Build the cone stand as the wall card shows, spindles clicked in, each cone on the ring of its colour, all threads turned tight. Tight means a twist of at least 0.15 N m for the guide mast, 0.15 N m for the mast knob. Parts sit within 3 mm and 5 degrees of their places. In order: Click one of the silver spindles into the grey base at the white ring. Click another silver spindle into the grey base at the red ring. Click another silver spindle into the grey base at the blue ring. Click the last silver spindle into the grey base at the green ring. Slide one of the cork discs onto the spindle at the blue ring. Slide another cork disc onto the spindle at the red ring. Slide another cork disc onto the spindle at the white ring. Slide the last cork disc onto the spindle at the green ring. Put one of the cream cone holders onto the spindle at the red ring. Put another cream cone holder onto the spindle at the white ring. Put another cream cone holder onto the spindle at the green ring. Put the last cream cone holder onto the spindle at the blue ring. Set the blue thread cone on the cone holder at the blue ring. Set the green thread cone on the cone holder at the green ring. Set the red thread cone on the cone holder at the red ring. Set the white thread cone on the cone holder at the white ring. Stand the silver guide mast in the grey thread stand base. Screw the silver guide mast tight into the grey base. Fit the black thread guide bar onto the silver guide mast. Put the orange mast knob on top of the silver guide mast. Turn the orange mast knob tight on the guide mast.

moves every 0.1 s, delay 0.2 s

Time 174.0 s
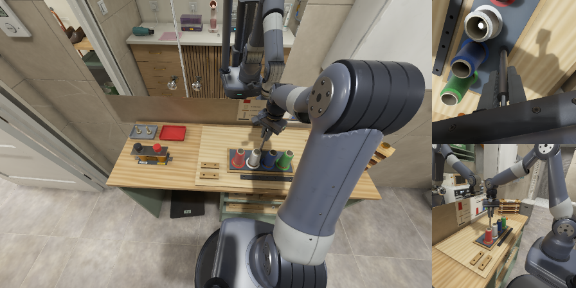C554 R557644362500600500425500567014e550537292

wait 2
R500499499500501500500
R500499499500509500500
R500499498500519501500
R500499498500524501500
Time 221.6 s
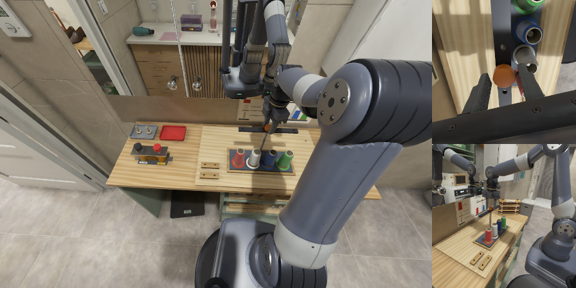C554 R557628362500600500540500409041e550534286

R501499500500453500479
R501499499500491500500
R500499499500532500500
R500500499500551500500
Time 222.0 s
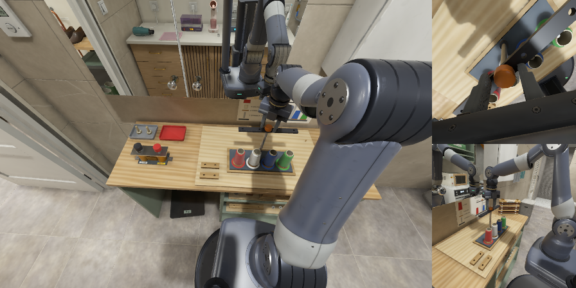C554 R557628362500600499589499454039e550534286

R500500499500555500500
R500500499500554500500
R500500499500547500513
R500500499500509500500
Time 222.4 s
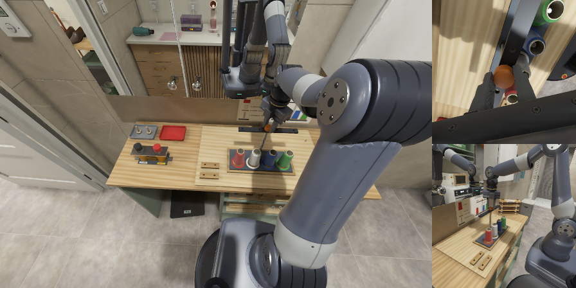C554 R557628362500600500535500406029e550534286

R500500499500468500500
R500499499500449500500
R500499499500445500500
R500499500501446500500
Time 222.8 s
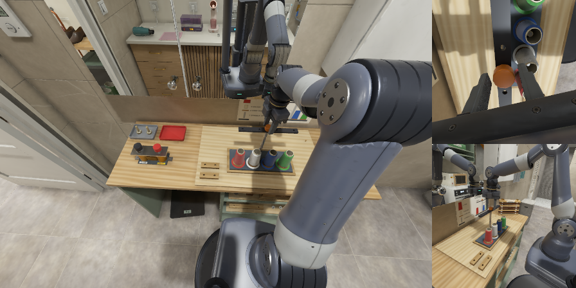C554 R557628362500600500530500405042e550534286

R501500500501453500478
R501500499500490500500
R501499499499531500500
R500499499500551500500
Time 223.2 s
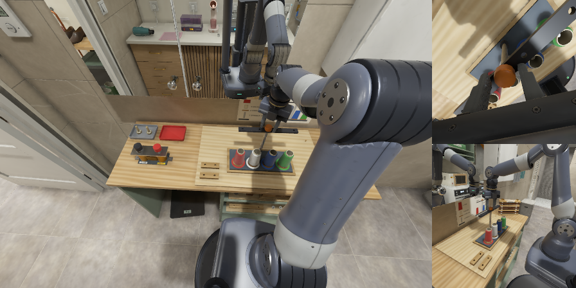C554 R557628362500600500589500454040e550534286

R500499499500555500500
R500499499500555500500
R500499499500551500500
R500499499500532500500
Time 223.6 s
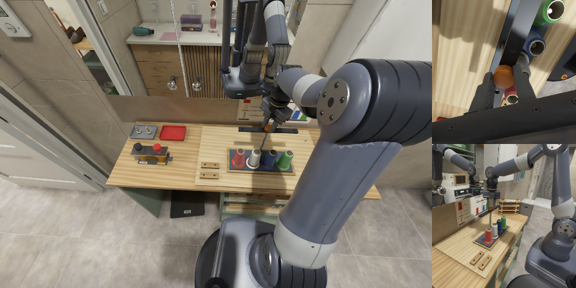C554 R557628362500600500536500407029e550534286

R500499499500511500500
hold
hold
R500499499500477500513
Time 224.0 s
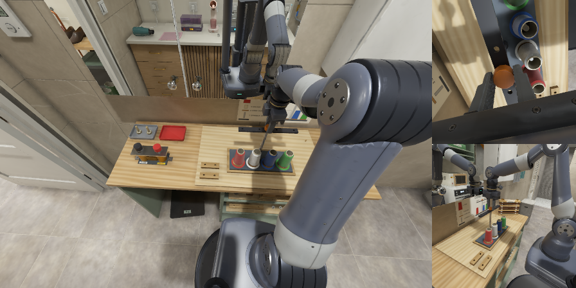C554 R557628362500600500498500400029e550534286

R500499499500454500500
R500499499500446500500
R500499499500446500500
R500499499500446500500
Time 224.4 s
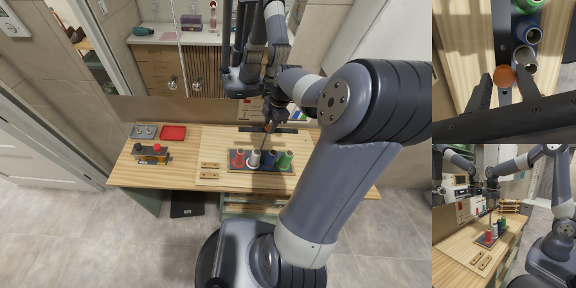C554 R557628362500600500531500405042e550534286

R501500499500453501478
R501500500500492501500
R501500500500532500500
R500499499500551500500
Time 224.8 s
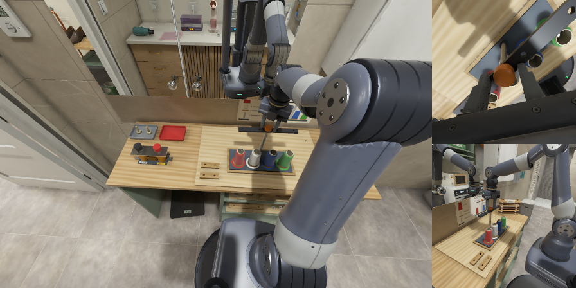C554 R557628362500600499589500454039e550534286

R500499499500555500500
R500499499500554499500
R500499499500547499513
R500499499500509500500
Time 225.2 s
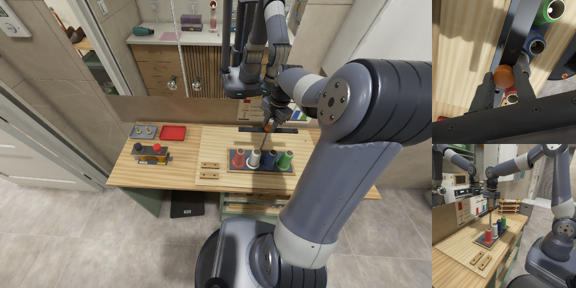C554 R557628362499600500536500407029e550534286

R500499499500468500500
R500500499500449500500
R500500499500445500500
R501499499500445500500
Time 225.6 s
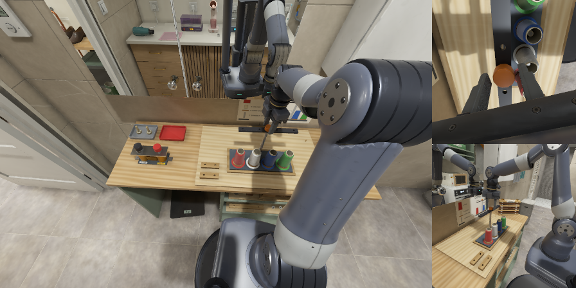C554 R557628362500600500531500405042e550534286

R501499499500453500478
R501500499500491500500
R500500500500532500500
R500500500500551500500
